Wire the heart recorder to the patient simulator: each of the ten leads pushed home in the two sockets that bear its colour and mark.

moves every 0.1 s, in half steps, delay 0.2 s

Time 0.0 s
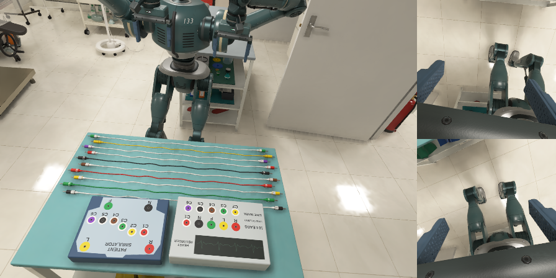C545 R457595471500600500402500518110e389553502 L529602467499600500402500519110e591560509

hold
B503501501
B512505505
B525510510
B536516514
B545520517
B552522520
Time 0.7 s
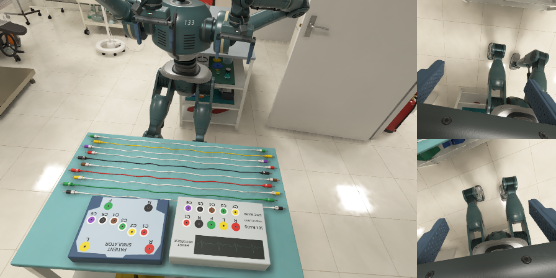C545 R460595463500600499401500516110e391553495 L532602461500600499401500517110e592560506

B556524522
B557525522
B555524521
B550522520
B543519517
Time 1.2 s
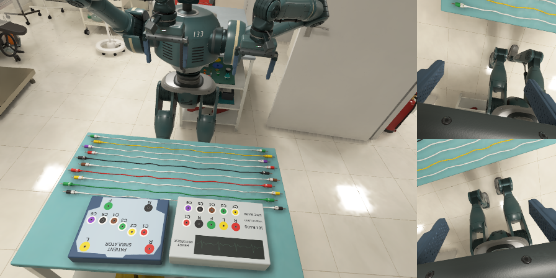C545 R476595431500600500400500508110e403553459 L548602434499600500400500509110e604560485

B534515514
B524510510
B512505505
hold
hold
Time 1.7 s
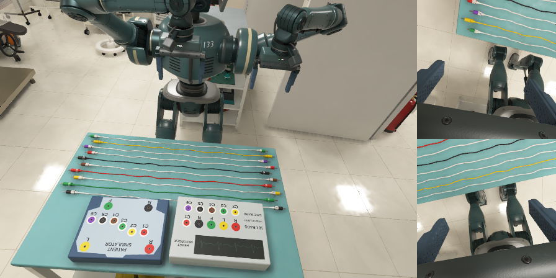C545 R488595410500600500400500503110e415553432 L560602418499600500400499503110e613560469

hold
hold
hold
hold
hold
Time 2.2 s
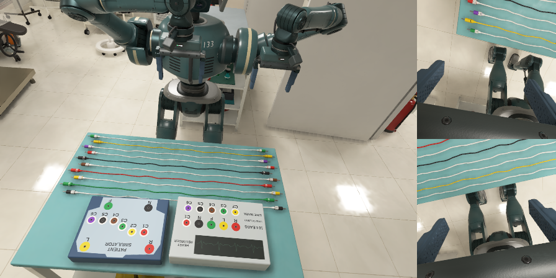C545 R488595410500600500400500503110e416553431 L559602418500600500400500503110e614560469

Le494490508
Le485474519
Le479462527
Le474458531
Le468458531
Le464458532
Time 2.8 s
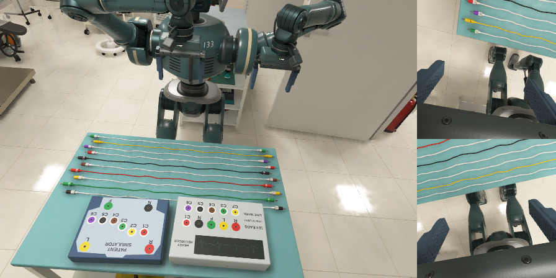C545 R488595410500600500400500503110e416553431 L559602418499600500400499503110e611555472

Le461456531
R500500500499500498460 L500498500499498502460e466464527
R504498499502504493460 L499494496497494509460e498498515
R507494496506508486460 L498488492494488521460e533532507
R512490492510516476460 L495476483491478538460e552552513
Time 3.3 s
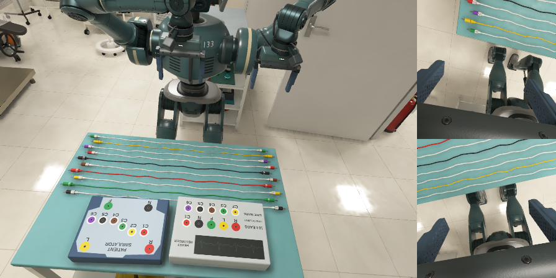C545 R488595410501600500400501503109e415553431 L559602418499600499400499503106e602544481

R515484489513522467460 L492464475488470552460
R517478487515524460460 L491454471487466560460
R516472485516526457460 L491446469486466565460
R515468481516528457462 L495440468489470568464
R514464477516528457500 L498436465492474569500
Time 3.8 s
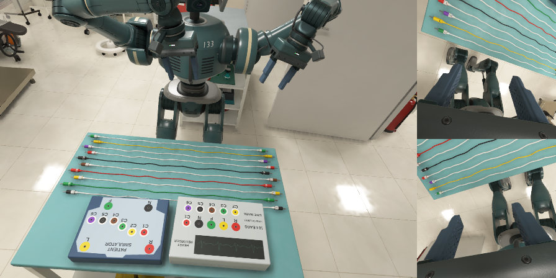C545 R491591408526596507405524520064e408558430 L558594413463592486410461483061e614558485

R511462474519530459500 L502432464496476570500e534586496
R507458469521530458500e463526509 L506428465499478571500e528586489
R504454465520532456500 L509424466501482573500
R499452463521532458500 L512422465503486572500
R494450458523532458500 L516424462508488573500e510608443
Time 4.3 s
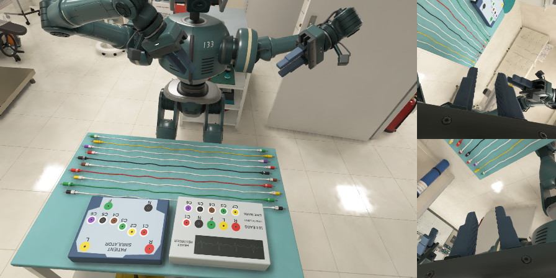C545 R494581401564576510431552550026e397566431 L558576404420549467460414469025e625582485

R489448451524534455500 L519426459510492574500e500604439
R482448447525534457500 L522428456514496573500e493576450
R474448443526534456500 L520430454518502572500e489554449
R467450439528536456500 L516436449521506571500
R461454433530538455500 L512442442525508570500
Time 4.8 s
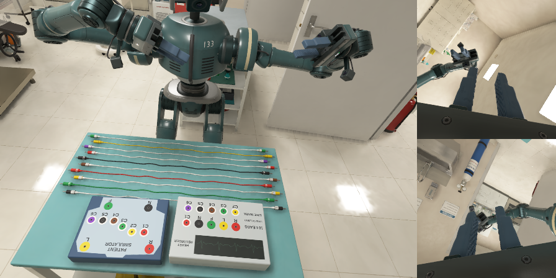C545 R492567389590543498474558578026e387573434 L563555393409491460527413459025e627607472

R453458429530538453500 L506448436529512567500
R446466426532538453500 L496456432532516563500
R437474423534538454500 L482464426538520562500
R429482419536540454500 L468472422543522558500
R423494417538540453500 L452482416547524551500
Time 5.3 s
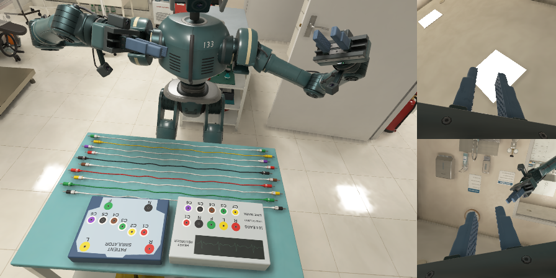C545 R480555370596506471526532591026e380582437 L565539377426446460565458437025e620619454

R417508419540540452500 L435494415550526548500
R413524420542542454500 L418508416555526542500
R412536424543542456500 L402520419559524534500
R411554429545542457500 L392534426561522528500
R413570434545544457500 L385552432563518521500
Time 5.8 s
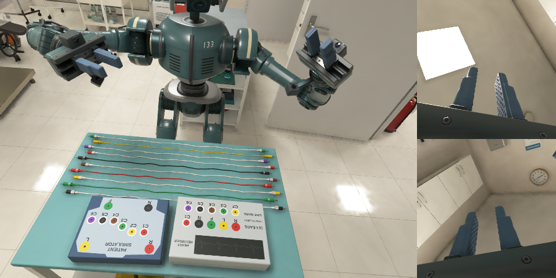C545 R459555348575485436561479576026e375585443 L550536354444436447552523418025e608618435

R416586444547544461500 L384574441565514516500e471440465
R421602453548544465500e512462505 L387590451567510509500e467444468
R427614466548544467500e515468500 L394610461568504502500e466448471
R435626478549544468500e517478493 L407626470568498498500e464456471
R444630494549544475500e510500486 L428640482567492494500e463470476
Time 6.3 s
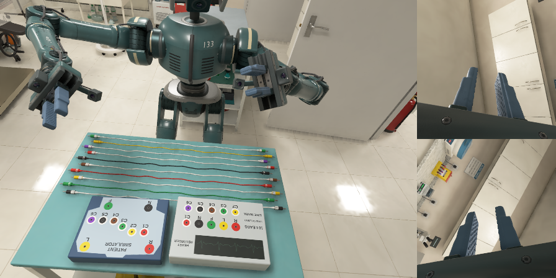C545 R436575331538497408565430529026e375576447 L518551337444464425530575441025e599603424

R452638508550542479500e501526481 L447650491565486488500e463480480
R459642525549542483500e500534479 L470658503562480485500e467490481
R465638538548542487500e502534479 L493660512559474482500
R473630550548540492500e504528480 L519660521556468479500
R476624559547538496500e512516478 L540654530554466477500
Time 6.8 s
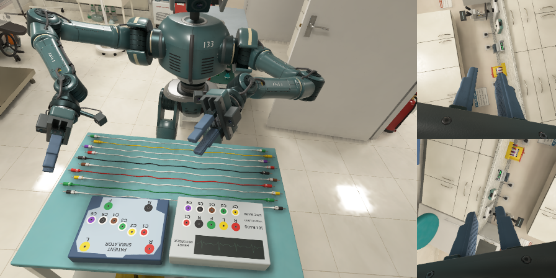C545 R420612330502536407545416469026e377578443 L500590332452518414537593499025e589597417

R479614569544536501500e516506478 L560646540549464475500
R482602579542534506500e516510478 L577634548544460472500
R484588584540532509500e511522480 L590622556541458471500
R485580588540530513500e514524477 L599612564539458469500
R487568590536528516500e520514475 L609598569536458468500
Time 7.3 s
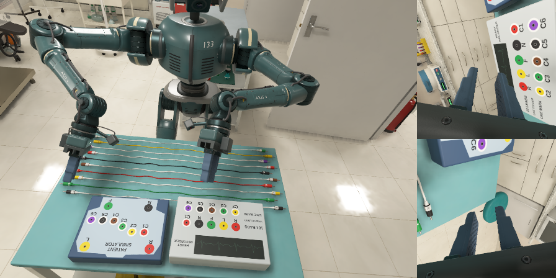C545 R414644347474570434524438425026e380583437 L512631342489565425546570554025e586599415

R486558592536526521500e520508477 L616586578533458465500e512506507
R485544594534524523500e522510477 L620572585531458464500e516504510
R485534594533522526500e516524478 L620560593528458462500e521510508
R484522593532520530500e515522481 L620546599528458460500e521506513
R485512588530518531500e512510486 L614534601528460460500e515480508
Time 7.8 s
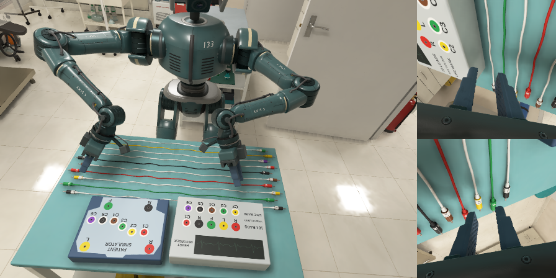C545 R410663372449581471508471405026e384587432 L542657362537581455534533588025e589602417

R487502575526514530500e523506480 L599520591522466464500e507460502
R490496557520510525500e525496480 L580508576518474469500e499456502
R493496538514506519500e519494486 L554502553514482479500e496466499
R494496523507504510500e510498493 L531500532509488487500e498486501
R497498511504502505500 L512498513
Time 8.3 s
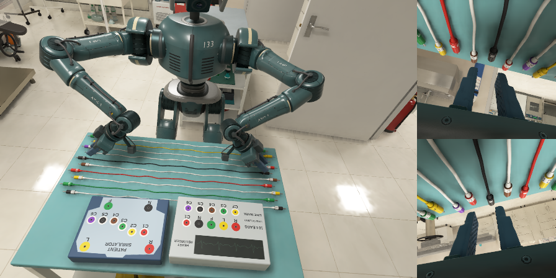C545 R407666394427568499498496400026e389590426 L570666387572568491509504600025e593597419

hold
L500500500
hold
R499500498500500500494 L500502500500500500494
R494504500 L507504502
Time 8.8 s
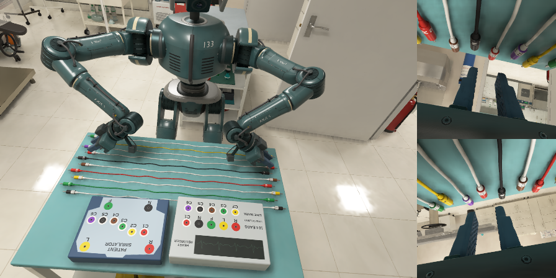C545 R406665397423564503496500400026e391590425 L574665391577564497504500600025e593595419

R490512501 L512510505
R490524503 L512522505
R492532502 L509532503
R494534500 L505534503
R498530499 L502532501
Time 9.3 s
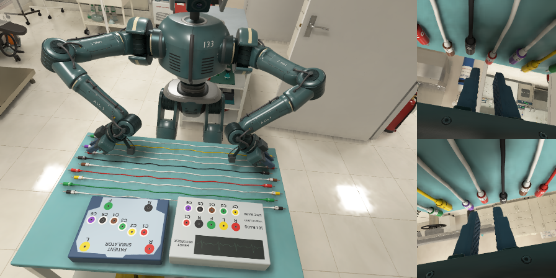C545 R404669398423564503496500400020e390592425 L576669392577564497504500600019e594596420

R500522500 L500524500
R500514500 L500516500
R500508500
hold
R500508500501498498500
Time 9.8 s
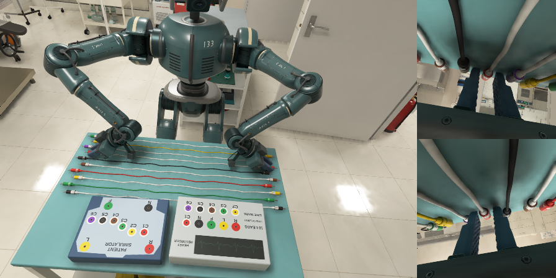C545 R404674398423564502496499400020e391595424 L577674393577564497504500600019e593600419

hold
hold
R500506500 L500508500
R500506500501500498481 L500506500501500504480
hold
hold
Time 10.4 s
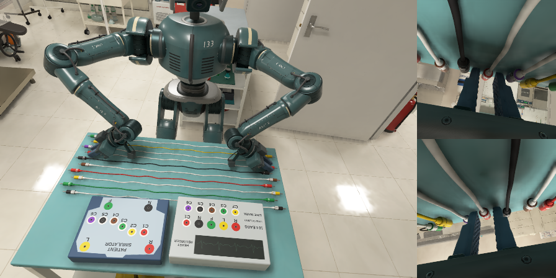C545 R403674398423564502497499400020e391595424 L577674393577563497504500600020e593600419

hold
hold
hold
R501486504504502499500 L500486500
R502464501503502497500 L498462499
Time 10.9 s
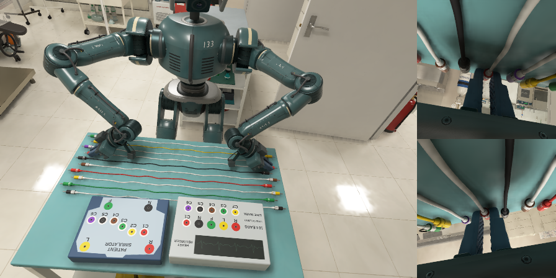C545 R404674397423564501497498400011e391595424 L577674392577564497504500600010e593600419

R509426489498504492500 L489424493496496507500e512454513
R519400480492508486500 L481398485492492515500e517438520
R533396463484516469500 L464390469487484531500e514426525
R546406446478522454500e480454531 L447398457480478546500e514436527
R560424428474524447500e493468517 L431412446476476553500e508460519
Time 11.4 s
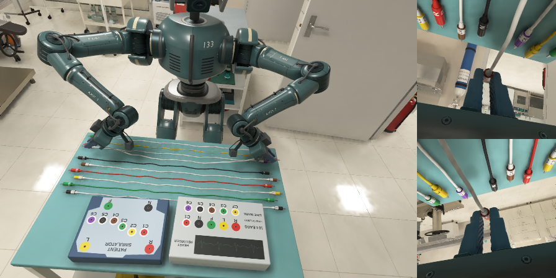C545 R407657394430571503492496400011e388588428 L573657390570571497499504600010e596591422

R569440416471526446500 L422430436478474557500e500480506
R575460410471526446500 L413450426476474558500e490492495
R578472407471526446500 L405464422475476556500e483502486
R580484405471526446500 L401478421475476556500e483522480
R581492402471526446500 L400488419474474558500e485528479
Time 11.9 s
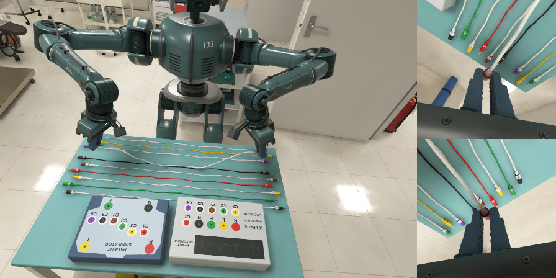C545 R425639373472596493463483409011e386581431 L552636373527596491470517594010e597581425

R583500402471526444500 L400498418474474558500
R584506404471526444500 L398504418476474558500
R583514402471526444500 L398512418476474558500
R583520402471526446500 L402518417475476556500
R581532402473524454500e537550470 L404532416477480549500e462546472
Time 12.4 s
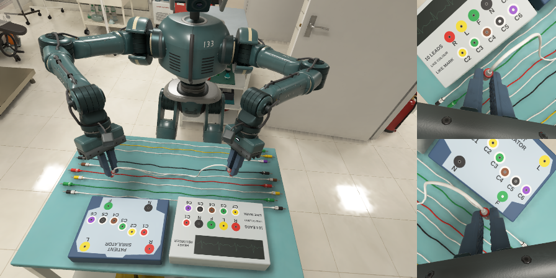C545 R447637347519593469434488426011e391587426 L525633351479593470439512579010e591588420

R578544407479518465500e554552465 L407544420480484537500
R565556424487510479500e564548464 L423556433488490522500
R548560444 L445560450
R529548466 L467550468
R516536485 L483536484
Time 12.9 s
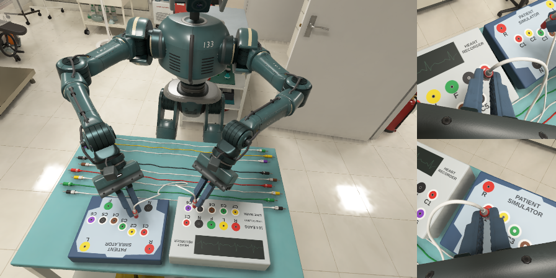C545 R466647323541576449421501439011e403601417 L502643331456576452426499567010e579600412

R505520494 L494520495
R502508499
hold
hold
hold
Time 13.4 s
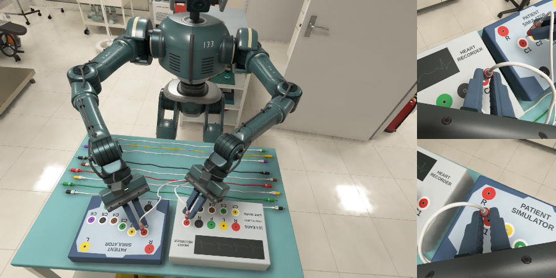C545 R469653319540576449421501439011e411605414 L498649327456576452426500567010e573604410

hold
hold
L499502502
hold
hold
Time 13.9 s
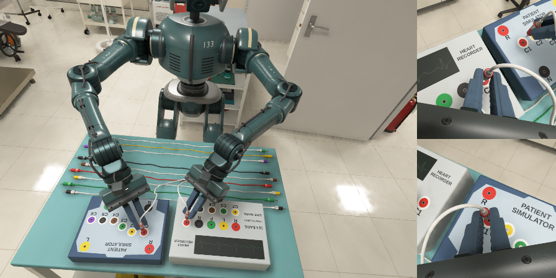C545 R469653320540576449421500439011e411605414 L498649327456576452426500567010e573604410

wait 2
R501508504499500498500 L500508500
R502514506 L500516500501500502500
R499516504499500498500 L499516498
R501512502 L499510498
R500510500 L498508501
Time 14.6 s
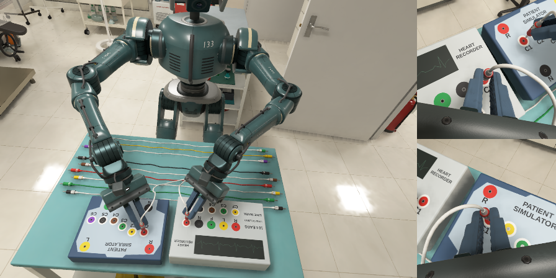C545 R470655320541575449421501438011e410606414 L498651328456576452426499567010e573605410

R502508499 L501510502
R502508499 L500510500
R500508500 L500508500
R498508501 L500508500
R500510500 L500508500
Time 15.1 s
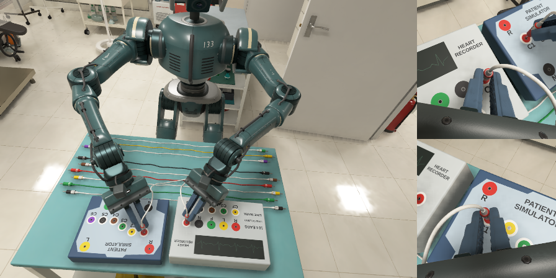C545 R470658320541575449421501438011e410608414 L498654327455576452426499567010e572607410

R502510499 L500508500
R502506499
hold
hold
R500516500502500501500 L500516500503500497500
R500526500503500503500 L500528500
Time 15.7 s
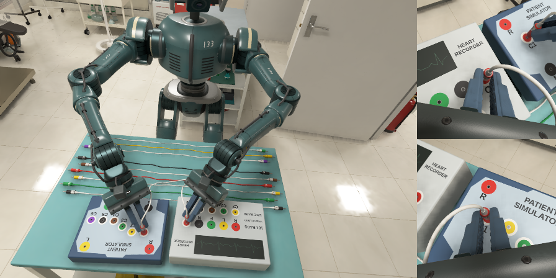C545 R469659320541575448421501439011e410609414 L498655327455575452426499567010e572608410

R500532500505500503500 L500536500505500496500
R501538502505500503500 L501540502
R501544502506500505500 L501546502507500496500
R499542502507498504500 L502550501508500493500
R499544502 L501546502
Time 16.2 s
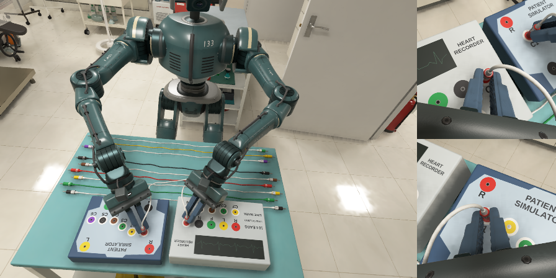C545 R469661320540575448421500439011e411610414 L498657327456575451426500567010e572609410

R499542502 L502542501
R499530502507500504500 L502530501507500496500
R501518502507500502500 L502516501506500498500e499496498
R500508500504500501500 L500506500504500499500e502490501
R500500500502500499500e495490504 L500498500502500499500
